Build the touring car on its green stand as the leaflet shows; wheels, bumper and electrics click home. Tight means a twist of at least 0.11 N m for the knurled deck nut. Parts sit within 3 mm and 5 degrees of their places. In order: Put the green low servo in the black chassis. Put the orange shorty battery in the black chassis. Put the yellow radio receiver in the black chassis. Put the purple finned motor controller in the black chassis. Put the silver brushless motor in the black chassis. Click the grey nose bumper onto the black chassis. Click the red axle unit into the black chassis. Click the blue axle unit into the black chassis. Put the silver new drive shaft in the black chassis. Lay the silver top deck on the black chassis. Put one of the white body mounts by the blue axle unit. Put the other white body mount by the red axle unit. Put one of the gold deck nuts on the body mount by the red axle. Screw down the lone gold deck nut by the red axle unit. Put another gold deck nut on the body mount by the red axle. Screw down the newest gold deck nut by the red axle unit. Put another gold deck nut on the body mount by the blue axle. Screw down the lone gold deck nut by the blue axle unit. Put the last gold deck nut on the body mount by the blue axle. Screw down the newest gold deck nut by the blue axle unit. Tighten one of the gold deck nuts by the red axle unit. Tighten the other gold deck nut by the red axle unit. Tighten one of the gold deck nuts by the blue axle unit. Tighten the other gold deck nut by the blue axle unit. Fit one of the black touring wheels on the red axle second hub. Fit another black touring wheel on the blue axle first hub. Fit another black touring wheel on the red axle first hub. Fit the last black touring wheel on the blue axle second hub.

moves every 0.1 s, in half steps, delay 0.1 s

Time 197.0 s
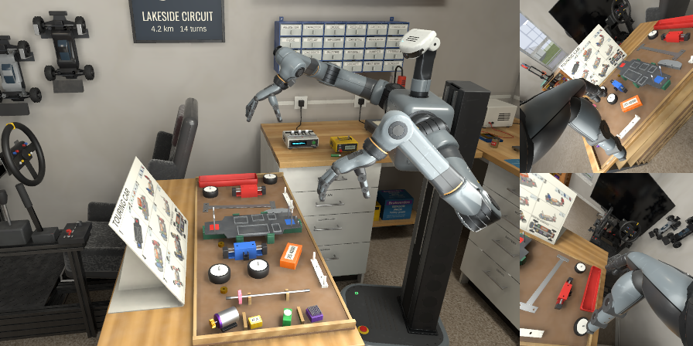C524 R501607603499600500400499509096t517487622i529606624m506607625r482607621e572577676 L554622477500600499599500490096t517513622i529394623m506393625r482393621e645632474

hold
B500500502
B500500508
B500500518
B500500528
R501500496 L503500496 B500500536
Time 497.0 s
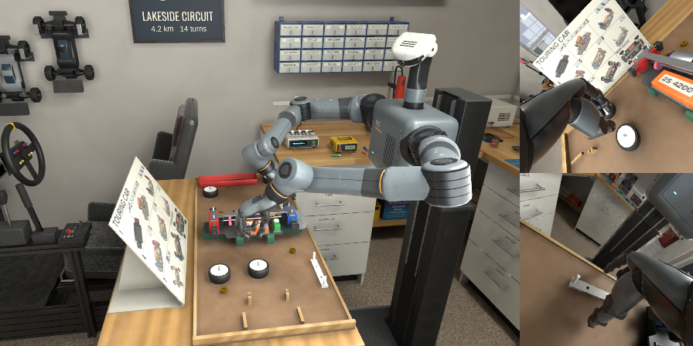C524 R518677572499600500600501506056t517496624i528594625m506544575r487540567e541607637 L494653476500600499600500495016t517469624i525437625m506437624r487460567e595589428

R502504500t500512488i499488485
R502504500t500512486i499489488
Rt500511490i499490493
R500504500t500510495i499492498
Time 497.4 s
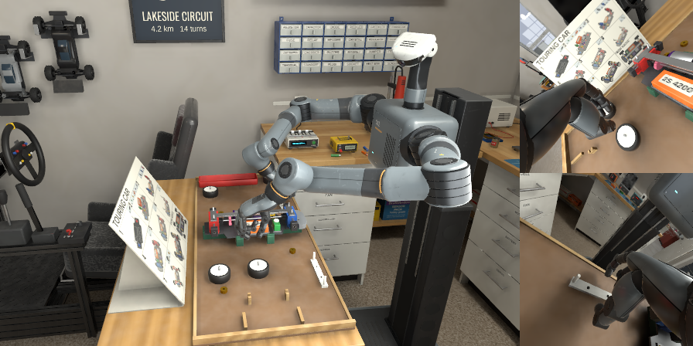C524 R519678572499600500600501506032t517512613i527577611m506544575r487540567e541607637 L494653476500600499600500495016t517469624i525437625m506437624r487460567e595589428

Rt500508498
R500504500t500502499i500499500
R500504500t500503499i500498499m500500498r500500498e498496498
Rt500501500i500499500m500499500r500500501e498496498
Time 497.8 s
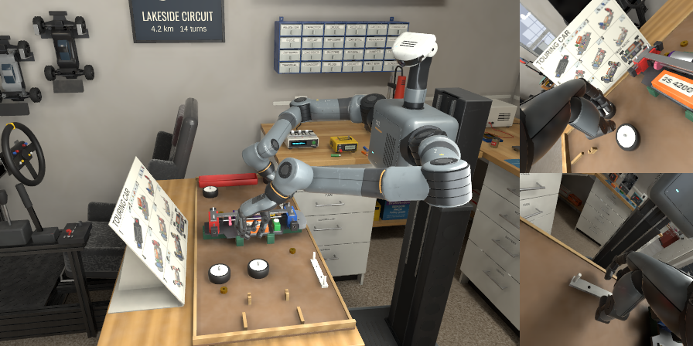C524 R519678572499600500600501506018t517522608i526570609m506544575r487540567e541607637 L494653476500600499600500496016t517469624i525437625m506437624r487460567e595589428

R500502500t500499500m500500501r500500501
R500504500t500502499i500496499m500500499r500500499
R500504500t500501500i500499500m500501500r500500499
R502504500t500504499i500497499m500500499
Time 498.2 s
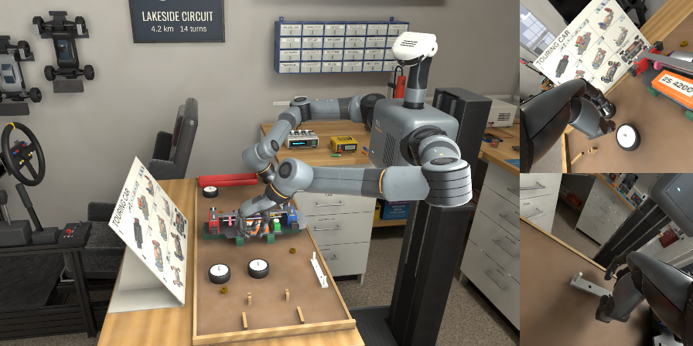C524 R519679572499600500600501506017t517522607i526568608m506544575r487540567e540607637 L494653476500600499600500496016t517469624i525437625m506437624r487460567e595589428

R502504500t500500501i500502501m500500501r500500501
R500504500
R500504500
hold
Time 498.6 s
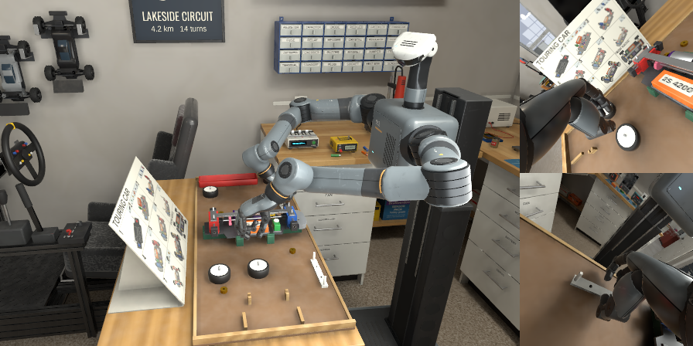C524 R519680572499600500600501506015t517524607i526568609m506544575r487540566e541608637 L494653476500600499600500495016t517469624i525437625m506437624r487460567e595589428

R500504500500498500500
R500504500
R502506500
R500516500
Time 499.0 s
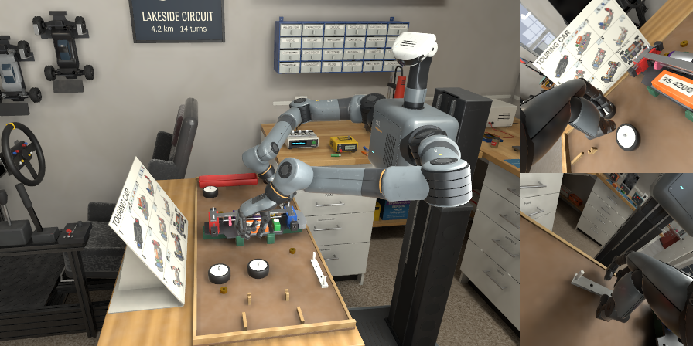C524 R519681572499600500600501506016t517524608i526569609m506544575r487540567e540608636 L494653476500600499600500495016t517469624i525437625m506437624r487460567e595589428

R500526500
R500520500
hold
hold
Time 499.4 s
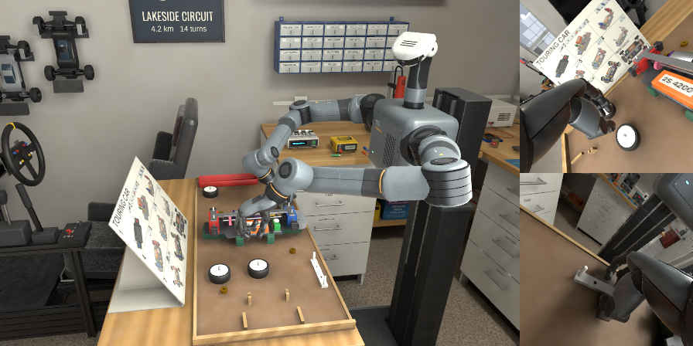C524 R519685572500600500600500507016t518524607i526569609m506544575r487540567e540610636 L494653476500600499600500495016t517469624i525437625m506437624r487460567e595589428

Rt500505500i500495500
hold
hold
Ri500495500
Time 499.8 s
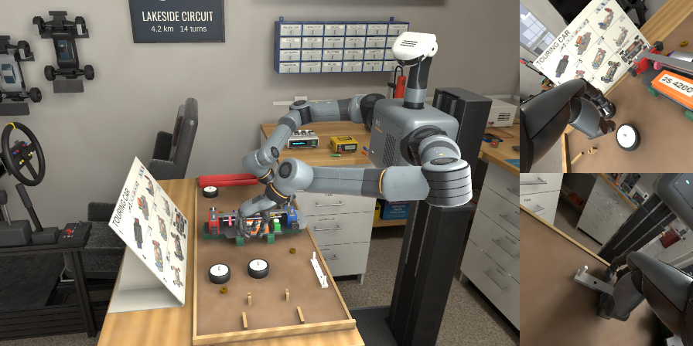C524 R519685572499600500600501506010t518528607i526565609m506544575r487540567e540610636 L494653476500600499600500495016t517469624i525437625m506437624r487460567e595589428

hold
Rt500501500i500496500
Rt500502500i500495500
Rt500498500i500500501
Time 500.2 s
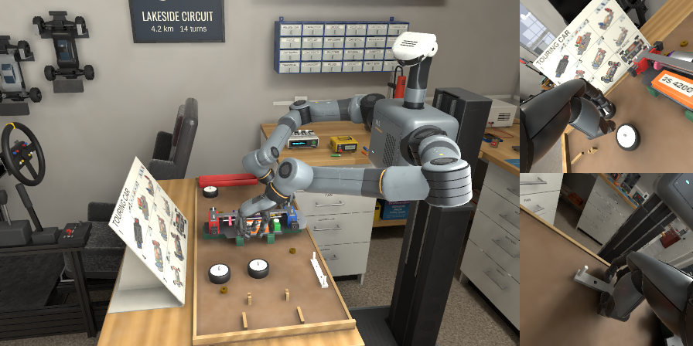C524 R519685572499600500600501506007t518529607i525561609m506544575r487540567e540610636 L494653476500600499600500496016t517469624i525437625m506437624r487460567e595589428

Rt500501499i500498499m500500499r500500499
Rt501505498i500496497m500500497r500500497
Rt501508498i500494497
Rt501506498m500500497r500500497
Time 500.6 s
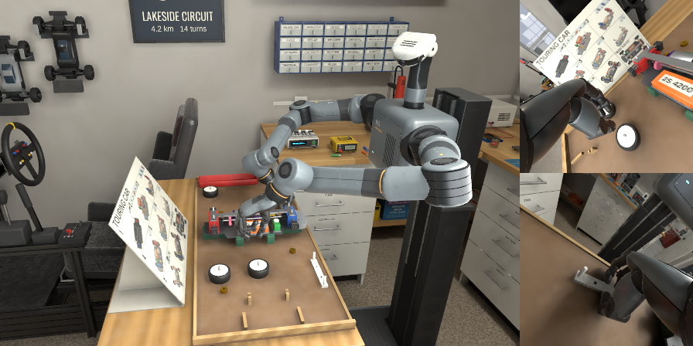C524 R519685572499600500600501506006t518529607i525559608m506544573r487540565e540610636 L494653476500600499600500495016t517469624i525437625m506437624r487460567e595589428

Rt501507498i500493497m500500497r500500497
Rm500500497r500500497
Rm500500497r500500497
Rm500500497r500500497
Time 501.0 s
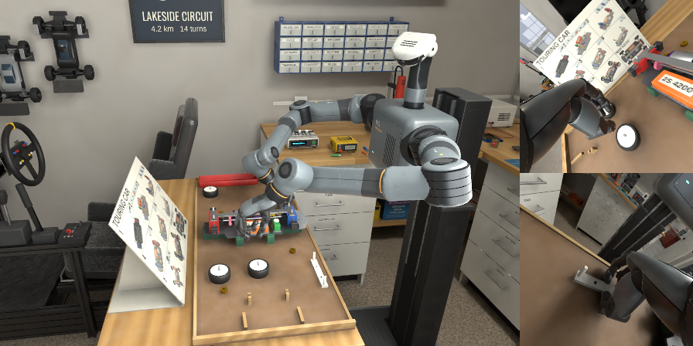C524 R519685572499600500600501506005t517530607i525559608m506544569r487540561e540610636 L494653476500600499600500495016t517469624i525437625m506437624r487460567e595589428

hold
R500494500m500500497r500501497
R500482500
R501458496
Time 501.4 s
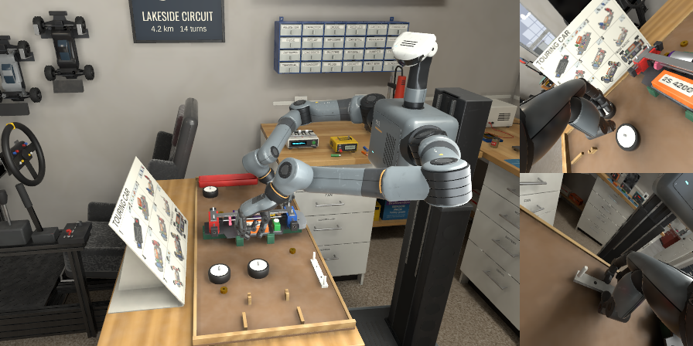C524 R519684572499600500600501506005t517530607i525559609m506544566r487541558e540610636 L494653476500600499600500495016t517469624i525437625m506437624r487460567e595589428

R502434490t501507498m500501498r500501499e498466508
R503420474500502500500e491462492
R506418452500504500500e486466477
R507428434500504500500
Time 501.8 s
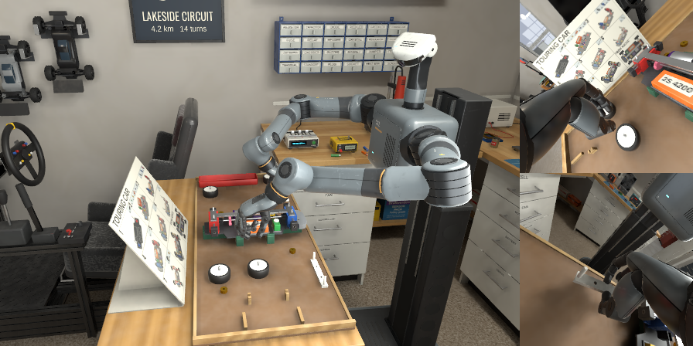C524 R519670568499600500600501505005t517531607i525559609m506545564r487542557e540604636 L494653476500600499600500495016t517469624i525437625m506437624r487460567e595589428

R510438422500504498500
R511446415500506498500
R510456410500506500500e480484437
R510466408500506500500e482484427
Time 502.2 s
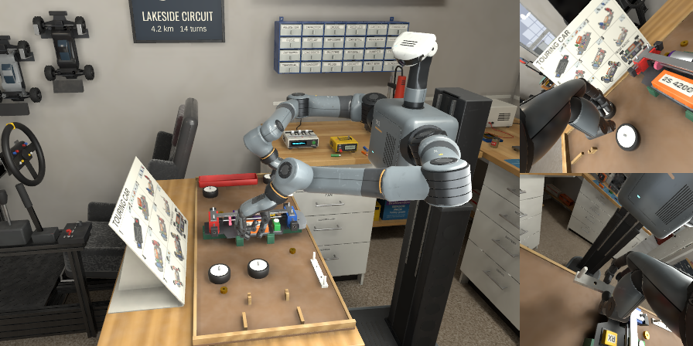C524 R521657551500600500600500502005t517531607i525559609m506545564r487542557e536600626 L494654476500600499600500496016t517469624i525437625m506437624r487460567e595589428

R511474404500506500500
R512492411500506500500
R509514424498506500500
R506528450
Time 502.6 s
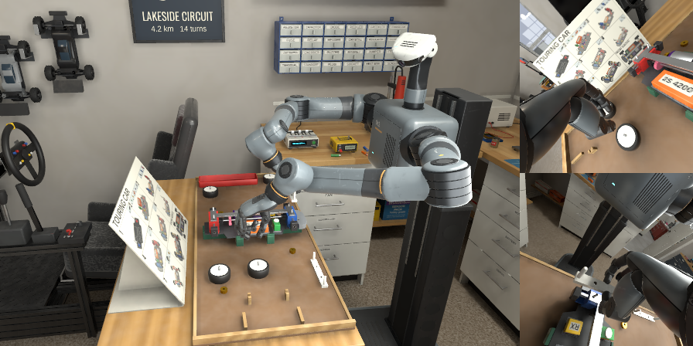C524 R524653531500600501600500497005t517531607i525559609m506545564r487542557e533598610 L494653476500600499600500496016t517469624i525437625m506437624r487460567e595589428

R502532478
R501524496
R500512502
R500504502
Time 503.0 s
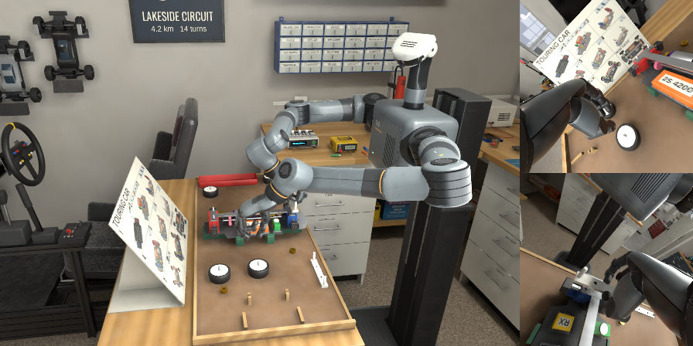C524 R524659526500600500600500496005t517531607i525559609m506545564r487542557e533602604 L494653476500600499600500496016t517469624i525437625m506437624r487460567e595589428

hold
hold
hold
R500502500500502500500e500494500
R502506500502506502500
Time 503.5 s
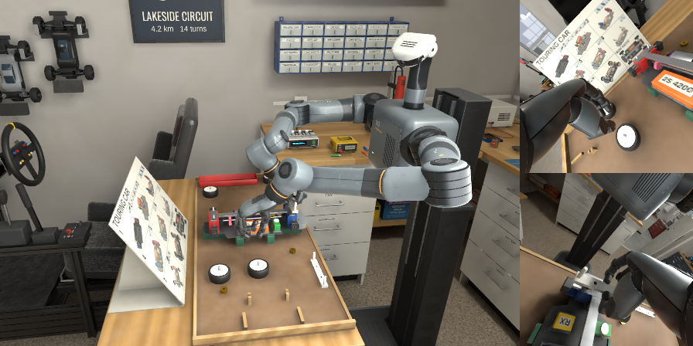C524 R524659526500600500600500496005t517531607i525559609m506545564r487542557e533602604 L494653476500600499600500495016t517469624i525437625m506437624r487460567e595589428

R502510500502508502500
R502512500
R500510500
R500510500
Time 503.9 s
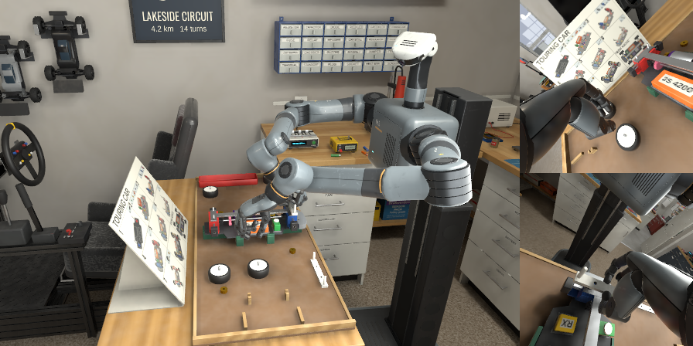C524 R524661526499600501600501492005t517531607i525559609m506545564r487542557e533602605 L494654476500600499600500495016t517469624i525437625m506437624r487460567e595589428

R500510500
R500510500
R500510502
R500510502
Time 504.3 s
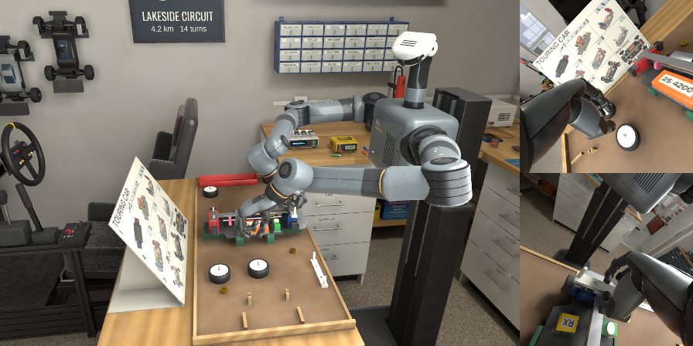C524 R524663526499600501600501492005t517531607i525559609m506545564r487542557e533603605 L494653476500600499600500495016t517469624i525437625m506437624r487460567e595589428

R500508500
R502504500
hold
hold
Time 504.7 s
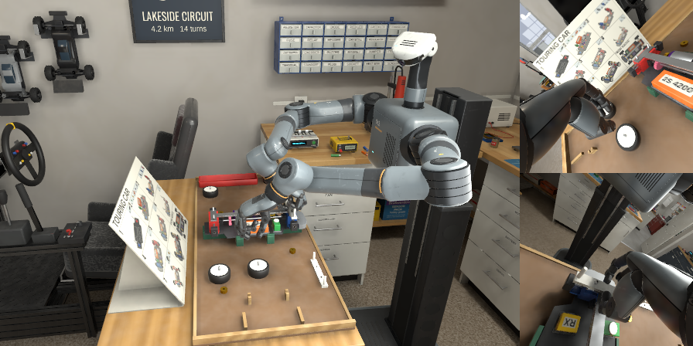C524 R524665526499600501600501492005t517531607i525559609m506545564r487542557e533604604 L494653476500600499600500496016t517469624i525437625m506437624r487460567e595589428

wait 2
Rt502505498i500494497r500501500
Rt501502499i500498499r500501500
Rt500499500i500501500r500499500
Rt500499500r500499500
Rt500498500i500502500
Rt500497500i500503500
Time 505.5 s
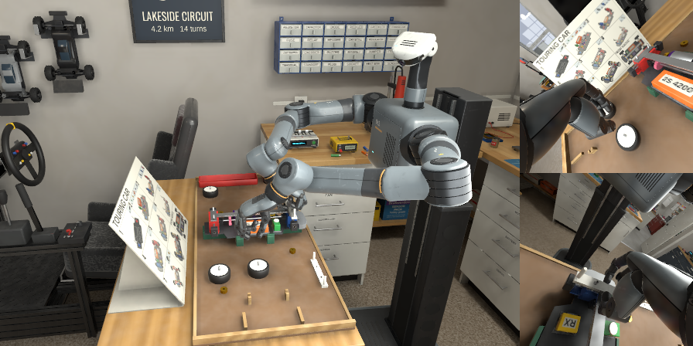C524 R524665527499600501600501492007t517529607i525560609m506545564r487542557e533604605 L494653476500600499600500496016t517469624i525437625m506437624r487460567e595589428

Rt500496500i500504500
Rm500500501
Rt501500500i500503500m500499505r500499505
Rt500501500m500498507r500498506
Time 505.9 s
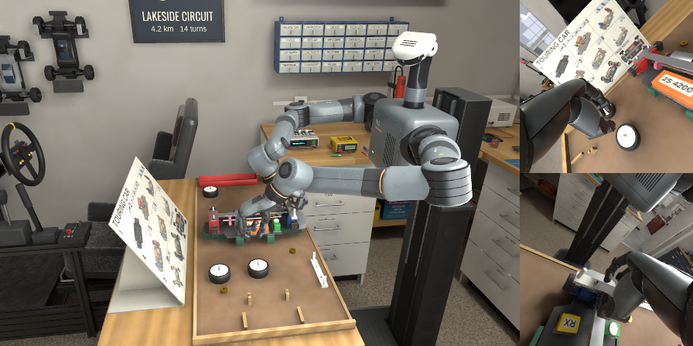C524 R524665527499600501600501492012t517525607i526564609m506545564r487542557e533604605 L494653476500600499600500495016t517469624i525437625m506437624r487460567e595589428

Rt500502500i500501500m500499508r500498506
Rm500500506r500500506
Rr500500504
Rm500500502
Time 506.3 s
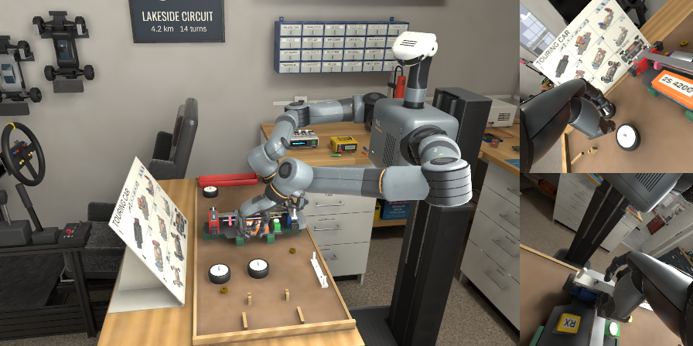C524 R524665527499600501600501492011t517527607i526566609m506543572r487540563e533604605 L494653476500600499600500495016t517469624i525437625m506437624r487460567e595589428

Rr500500501 Lt500504501i500494502m500503498
Rm500500501r500500501 Lt500517502i502480503m500514486
Lt500533501i503466501m500518469
Lt500538498i503465497m500514459
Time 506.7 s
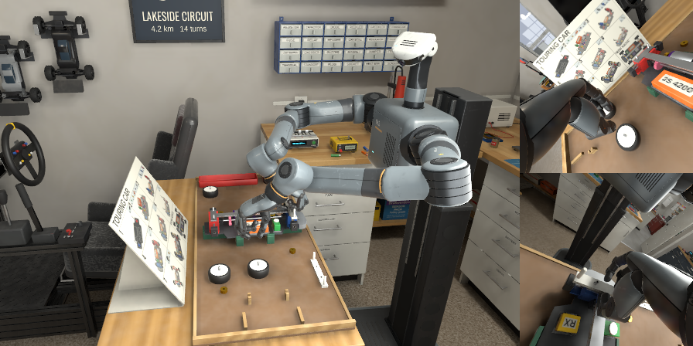C524 R524665527499600501600501492011t517527607i526566609m506543574r487540566e533604605 L494653476500600499600500495021t516474625i526430627m506442621r487460567e595589428

Lt500529496i502476496
Lm500501484
Lm500502494
Lm500500495
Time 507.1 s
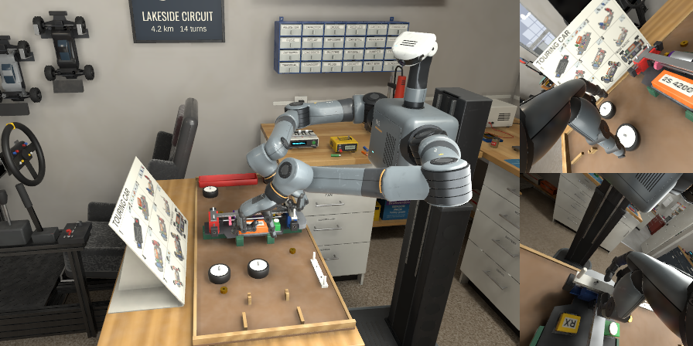C524 R524665527499600501600501492011t517527607i526566609m506544575r487540567e533604605 L494653476500600499600500495069t516511622i529395624m506456580r487460567e595589428

L502498500t501498501i500502501
R502488500 L506490501500504500500t500492501i499508501
R502474500 L512484502500510500500t500489502i499511501m500500499
R500462500 L529488506500524500500t500489501i499511500
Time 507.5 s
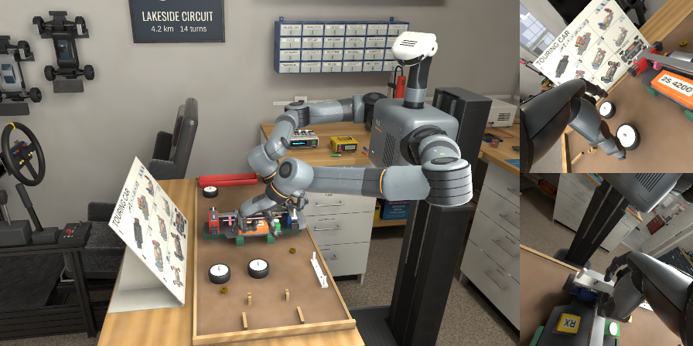C524 R524664527499600501600501492011t517527607i526566609m506544575r487540567e533604605 L494653476500600499600500495067t517510623i529398625m506456575r487460567e595588428

R500456500500504500500t500497500i500503500e498474508 L551498512500538500500t500488500i499512500
R500464502500516500500t500496500 L571510512500552500500t500489500i499512500
R500476502500530500500 L583520515500564500500t500489500i499513500
R499484504500544498500 L588526518500570498500t500487500i499512500
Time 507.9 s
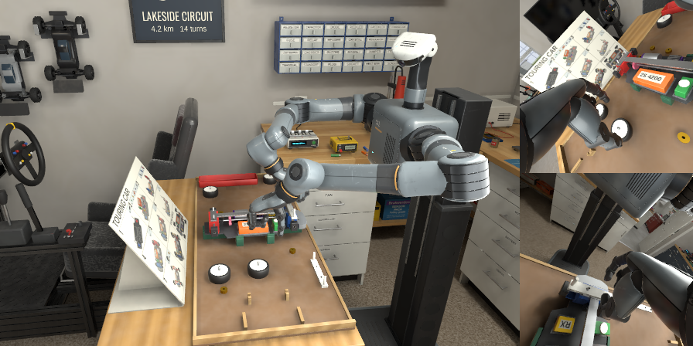C524 R524655527499600501599501484015t517525607i526568609m506544575r487540567e532599609 L507653478500600499593500463042t517494624i527415625m506456575r487460567e607583426

R499484506498556500500 L588532518500570498500t500489500i499512500
R497484505498564500500 L588536518500570498500t500491500i499512500
R499486506500566500500e512482564 L588540518500568498500t500493500i499511500e514494503
R499486506500566500500e516476562 L580542516500562498500t500493500i499505500e508492502
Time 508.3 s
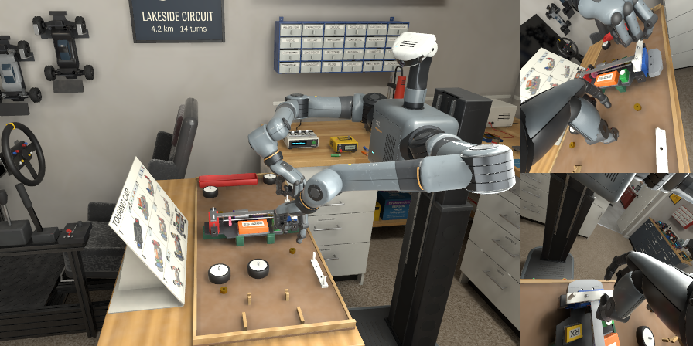C524 R524652527499600501587501450016t517524607i526569609m506544575r487540567e534598618 L523659481499600499567500426024t517483624i526428625m506456575r487460567e614580426

R499486504498566500500e517474558 L569544512500554498500t500491500i500504500
R499488506498566500500 L543538509500536498500t500498499i499505499
R497490505498566500500 L524532505501518496500t500499500i500502500
R499490506500566500500 L508518502500506498500t500499500
